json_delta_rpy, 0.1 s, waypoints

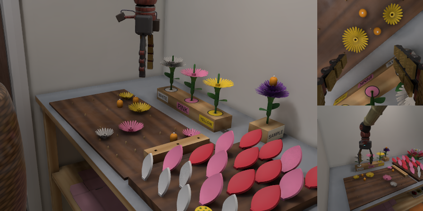R 717 7 148, 0 0 -100, 86 51 0, 88. Camera -208 -734 489, 75 55 -37, 60 -80 3

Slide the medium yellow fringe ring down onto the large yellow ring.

{"arm": {"position": {"x": -32.7, "y": -10.3, "z": -64.6}, "rotation": {"roll": -0.2, "pitch": 0.1, "yaw": -20.4}}}
